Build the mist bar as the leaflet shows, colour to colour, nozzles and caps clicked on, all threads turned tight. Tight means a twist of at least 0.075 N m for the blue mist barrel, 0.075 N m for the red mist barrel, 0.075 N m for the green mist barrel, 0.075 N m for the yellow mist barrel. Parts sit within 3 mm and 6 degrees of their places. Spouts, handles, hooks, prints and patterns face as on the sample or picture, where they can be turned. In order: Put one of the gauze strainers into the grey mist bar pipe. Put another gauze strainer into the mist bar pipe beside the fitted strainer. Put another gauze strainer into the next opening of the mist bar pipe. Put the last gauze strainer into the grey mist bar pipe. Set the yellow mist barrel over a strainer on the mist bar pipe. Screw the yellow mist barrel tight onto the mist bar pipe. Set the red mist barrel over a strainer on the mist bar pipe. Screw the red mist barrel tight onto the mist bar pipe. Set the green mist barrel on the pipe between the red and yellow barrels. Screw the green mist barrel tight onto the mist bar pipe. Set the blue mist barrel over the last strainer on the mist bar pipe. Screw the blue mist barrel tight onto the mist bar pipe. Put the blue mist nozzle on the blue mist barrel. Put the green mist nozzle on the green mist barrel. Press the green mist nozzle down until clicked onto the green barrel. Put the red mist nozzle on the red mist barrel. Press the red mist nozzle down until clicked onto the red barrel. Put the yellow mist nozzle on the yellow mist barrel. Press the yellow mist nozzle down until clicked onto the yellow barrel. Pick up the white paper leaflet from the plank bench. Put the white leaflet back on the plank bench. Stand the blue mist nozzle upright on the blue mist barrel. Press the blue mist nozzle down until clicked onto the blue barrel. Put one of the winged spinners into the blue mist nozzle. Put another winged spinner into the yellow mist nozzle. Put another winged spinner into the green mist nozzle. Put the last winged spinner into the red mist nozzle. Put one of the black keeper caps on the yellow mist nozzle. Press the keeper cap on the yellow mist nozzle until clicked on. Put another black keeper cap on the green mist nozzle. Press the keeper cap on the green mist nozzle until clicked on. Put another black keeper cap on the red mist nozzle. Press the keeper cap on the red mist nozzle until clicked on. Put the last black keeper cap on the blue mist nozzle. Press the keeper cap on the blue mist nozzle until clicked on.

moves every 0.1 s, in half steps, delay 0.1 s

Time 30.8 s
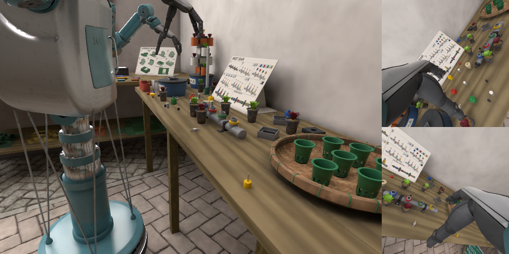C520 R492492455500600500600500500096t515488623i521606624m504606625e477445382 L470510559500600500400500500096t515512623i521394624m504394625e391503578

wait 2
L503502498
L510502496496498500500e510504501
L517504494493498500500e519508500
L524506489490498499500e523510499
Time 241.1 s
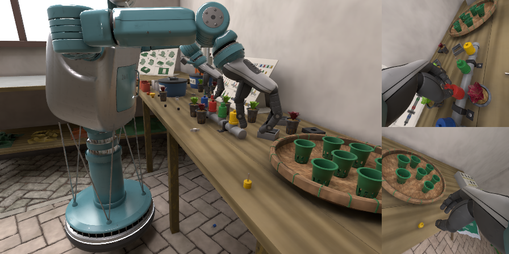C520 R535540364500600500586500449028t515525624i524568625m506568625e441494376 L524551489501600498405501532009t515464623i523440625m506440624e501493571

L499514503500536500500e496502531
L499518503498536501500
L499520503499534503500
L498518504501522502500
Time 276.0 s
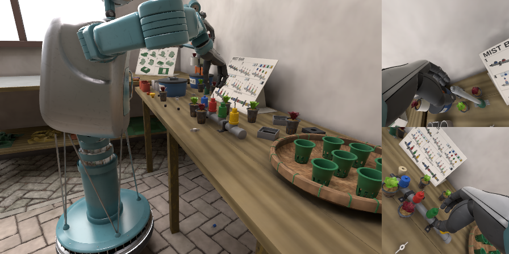C520 R522535462499600500585500552033t515523625i524570626m507570625e487490377 L527495631500600500425500434033t515477624i524429626m506428626e441474609

hold
hold
hold
L478498488500504500500
L453496475500508500500
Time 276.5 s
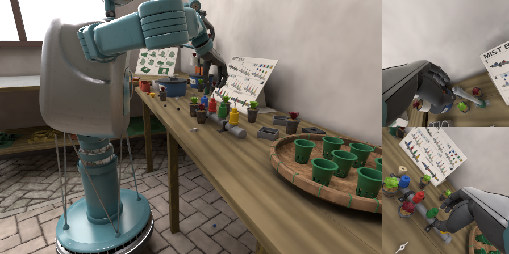C520 R522535462499600500585500552033t515523625i524570626m507570625e487490377 L527494631500600500425500434033t515477624i524429626m506428626e441474609

L439492468500510500500
L435492465500510500500
L430492461500512500500
L427492459499512503500
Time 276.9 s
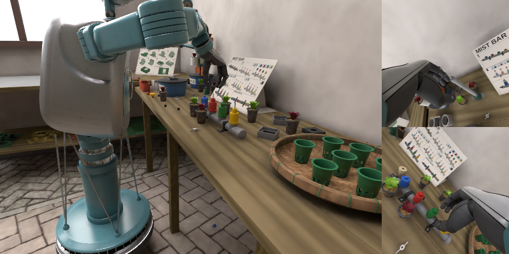C520 R522535462499600500585500552033t515523625i524570626m507570625e487490377 L514493624501600501420501440033t515477624i524429626m506429626e427478616

L427492459499512503500
L434494464498512501500
L460496478498508501500
L486498492
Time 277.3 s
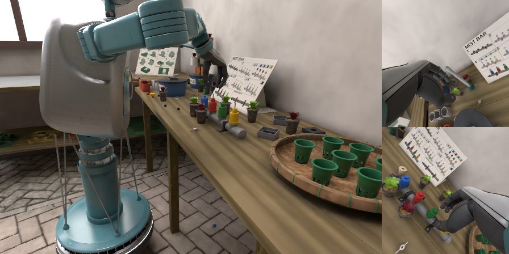C520 R522535462499600500585500552033t515523625i524570626m507570625e487490377 L500492616501600501416501446033t515477624i524429626m506429626e419481619

hold
hold
B500500501
B501503506
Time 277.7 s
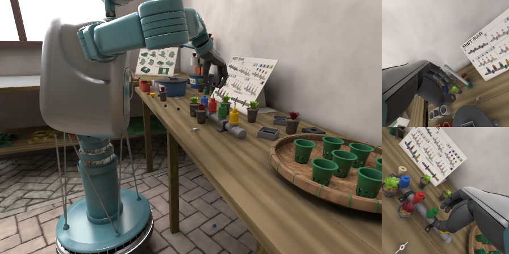C520 R522535462499600500585500552033t515523625i524570626m507570625e487490377 L498491616500600500415500447033t515477624i524429626m506429626e418482619

B503508517
B505513530
B506518541
B508522551
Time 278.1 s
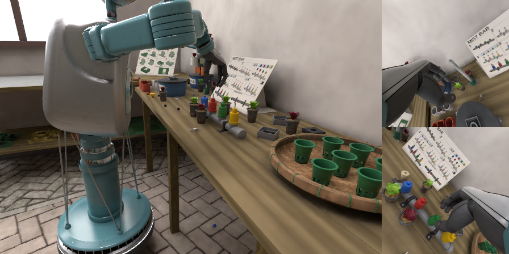C520 R524535475499600500581500558033t515523625i524570626m507570625e496490391 L490491627500600500419500442033t515477624i524429626m506429626e407482626

B509526559
B510529566
B511531571
B511532574
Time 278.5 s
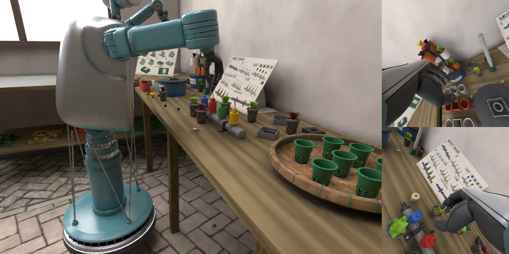C520 R524535513499600500569500573033t515523625i524570626m507570625e513490427 L462491655500600500431500427033t515477624i524429626m506429626e379482640

B511533575
B511533573
B510531570
B509528565
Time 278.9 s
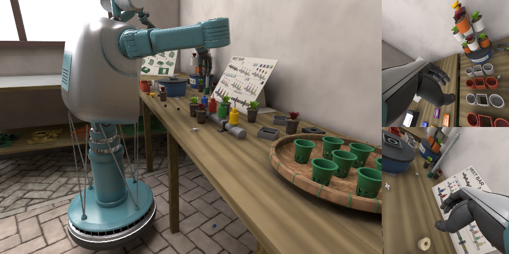C520 R516535553499600500553501585033t515523625i524570626m507570625e522490461 L426491679500600500447500415033t515477624i524429626m506429626e353482646

B509525558
B508521549
B506517538
B504512527
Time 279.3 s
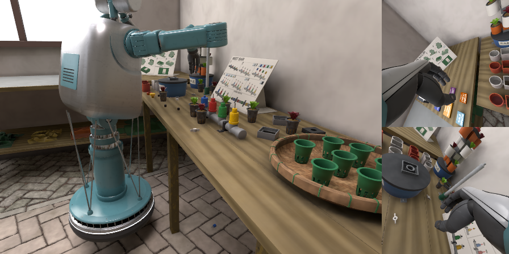C520 R502535586499600500536501593033t515523625i524570626m507570625e525490497 L391492694500600500464500407033t515477624i524429626m506429626e324482648

B503506516
hold
hold
hold
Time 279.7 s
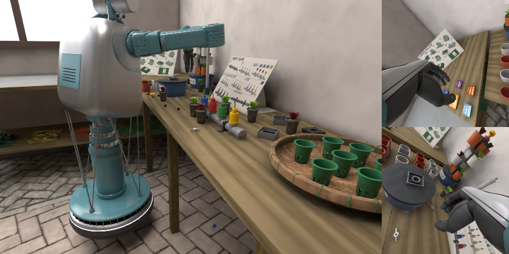C520 R497535596499600500531501595033t515523625i524570626m507570625e525490507 L380491697500600500469500405033t515477624i524429626m506429626e316482648

hold
hold
hold
R534486490498510501500t500499500i500501500m500501500
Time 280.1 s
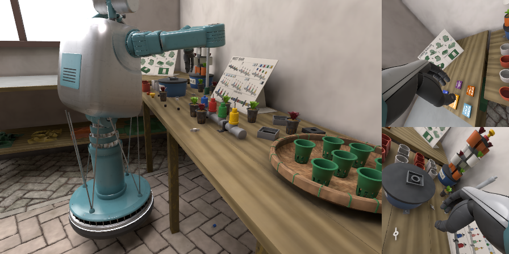C520 R497535595499600500531500595033t515523625i524570626m507570625e525490507 L380491697500600500469500405033t515477624i524429626m506429626e316482648

R570474479497522502500
R588468475498526504500
R590466474496526505500
R590466474495526503500
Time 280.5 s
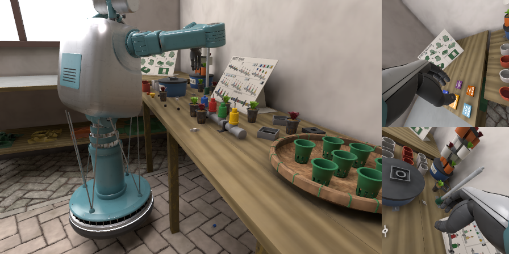C520 R512530591497600498545503589034t515522625i524571626m507571625e524490500 L380491697500600500469500405033t515477624i524429626m506429626e316482648

R590466474495526503500
R592466473497526502500
R593466474497526502500e497490492
R593466474497526502500e498484497
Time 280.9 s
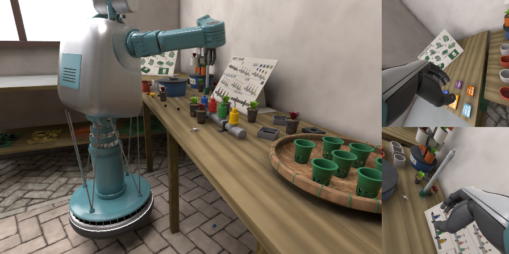C520 R531523585493600496561507579034t515522625i524571626m507571625e523489496 L380491697500600500469500405033t515477624i524429626m506429626e316482648

R592466473494526502500
R590466474494526502500
R591466475497526502500
R591466475497526502500
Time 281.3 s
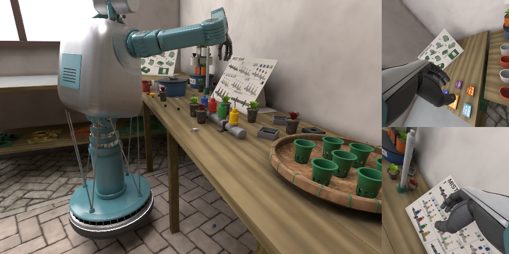C520 R551515579490599494575512565034t515522625i524571626m507571625e523486498 L380491697500600500469500405033t515477624i524429626m506429626e316482648

R592466473497526502500
R590466474497526502500
R590466474496526500500
R585468477494526502500
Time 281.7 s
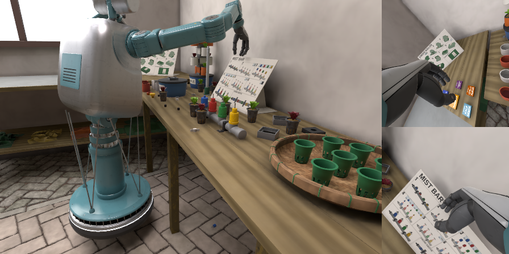C520 R568509574486599494585515551034t515522625i524571626m507571625e524483504 L380491697500600500469500405033t515477624i524429626m506429626e316482648

R571474481496524500500
R540484489497514499500
R514494496
hold
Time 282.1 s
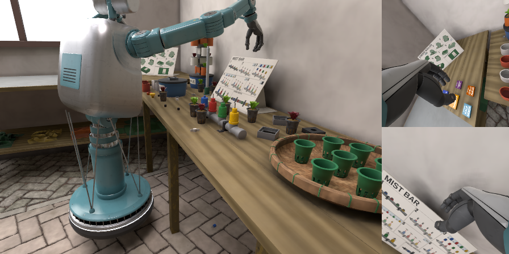C520 R582503570483598494591518536034t515522625i524571626m507571625e523479514 L380491697500600500469500405033t515477624i524429626m506429626e316482648

hold
R508528505t500503500i500497500m500497500
R514552508t500506499i500497499m500497499
R507558503t500503500i500498500m500498500
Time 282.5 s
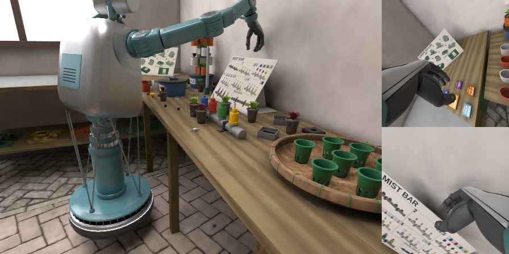C520 R583507570484598493591518536032t515523625i524570626m507570625e523481514 L380491697500600500469500405033t515477624i524429626m506429626e316482648

R493550497t500506499i500497499m500497499
R490540495t500499500i500499500m500499500
R492532495
R494522499i500501501m500501501
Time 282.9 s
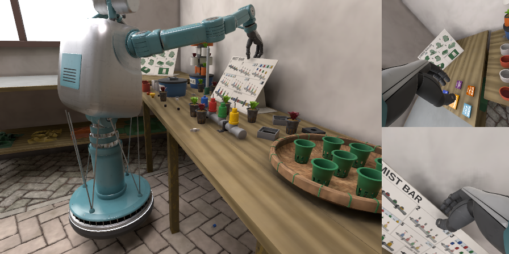C520 R583517570484598493591517537025t515527624i524567625m507567625e524486509 L380491697500600500469500405033t515477624i524429626m506429626e316482648

R496514498
hold
hold
hold
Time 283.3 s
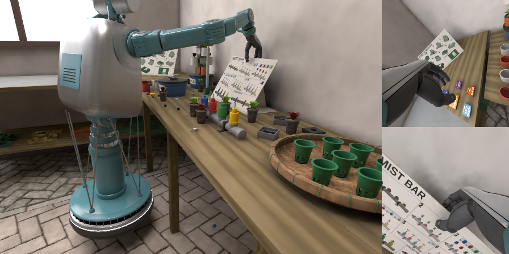C520 R582519569484598493591517537028t515525624i524568626m507568626e525487508 L380491697500600500469500405033t515477624i524429626m506429626e316482648

Rt500505500i500493499m500494499
hold
Ri500494500m500495500
Rt500504500i500496500m500496500
Ri500496500m500496500
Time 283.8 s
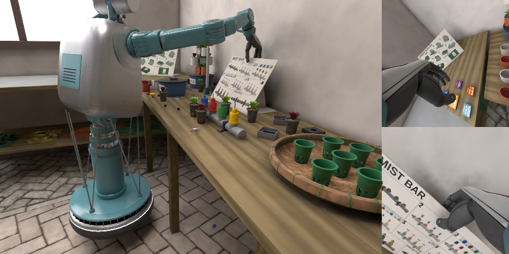C520 R582519569484598493591517537017t515530624i524561625m507562625e525487508 L380491697500600500469500405033t515477624i524429626m506429626e316482648

Rt500504500i500495500m500495500
Rt500504500i500495500m500495500
Rt500504500i500495500m500495500
Rt500504500i500495500m500495500
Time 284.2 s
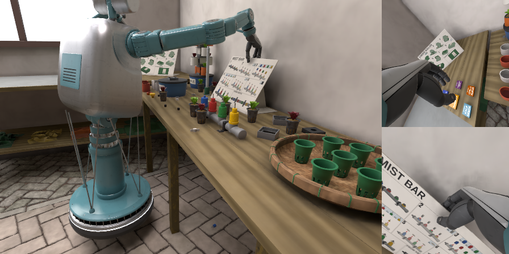C520 R582519569484598493591517537006t515535624i524555625m507556625e524487508 L380491697500600500469500405033t515477624i524429626m506429626e316482648

Rt500504500i500496500m500495500
Rt500502500
Rt501508497i498495498m499497498
Rt502518493i497491496m499493495
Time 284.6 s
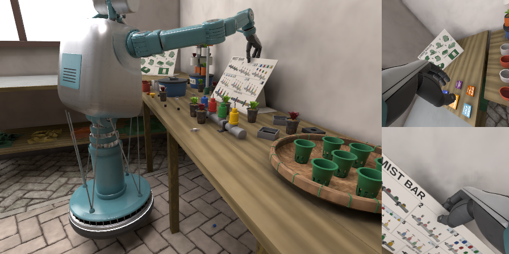C520 R582520569484598493591518537000t515538624i524552626m506552625e525487508 L380491697500600500469500405033t515477624i524429626m506429626e316482648

Rt503525489i496488494m499489493
hold
Ri497487494
hold
Rm497489494
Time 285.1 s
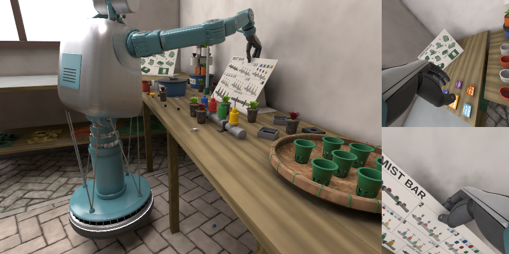C520 R582519569484598493591518537000t516539623i525552625m508552625e524487508 L380491697500600500469500405033t515477624i524429626m506429626e316482648

hold
hold
hold
hold
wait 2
